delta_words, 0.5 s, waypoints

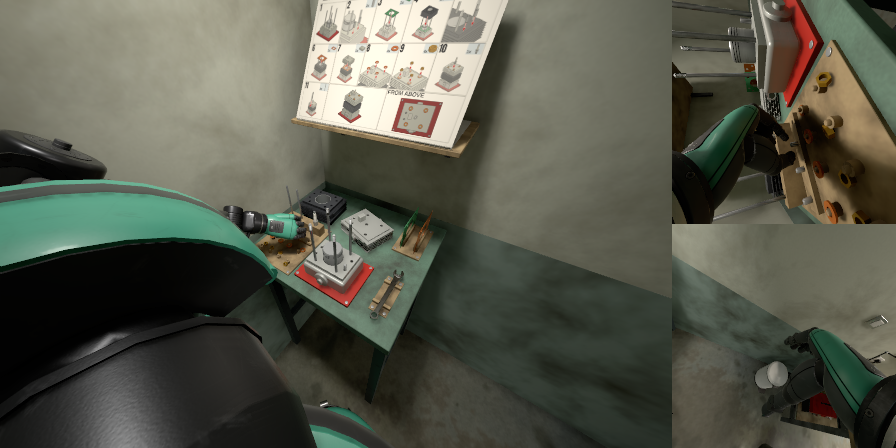R 561 149 -145, 0 100 0, 70 0 71, 96, tips 15 -12 123, 21 106 124, 4 106 125, -13 107 122, -28 104 102. L -149 521 547, 25 69 68, -95 4 30, 9, tips 15 -29 124, 15 -64 126, 7 -44 74, -10 -40 66, -21 -39 59. Base. Head 45 39. Camera 553, -3 66 75, 100 4 0

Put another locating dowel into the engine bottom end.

R right 0 L down 10 near 1 tipaway 0 close 2t500498500i500502500m500501500r500500500l500500500 B500500500 E500500
